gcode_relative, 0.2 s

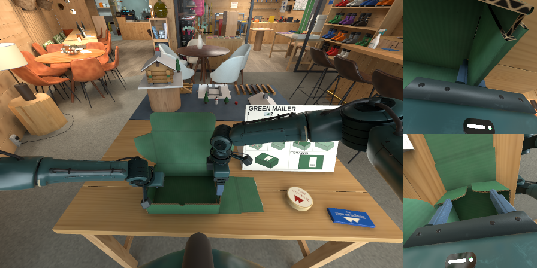R 454 -70 92, 1 -1 -100, -100 2 -1, 88. L 482 186 27, 38 1 -92, 2 100 2, 10. Base. Head -1 39. Camera 110 -1 590, 78 -1 -63, -2 -100 0

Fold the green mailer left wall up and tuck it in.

T1 G91 G1 X0.0 Y0.0 Z0.0 A0.0 B0.0 C0.0 S90.0
T2 G91 G1 X0.3 Y0.7 Z-8.0 A0.0 B0.0 C0.0 S7.7
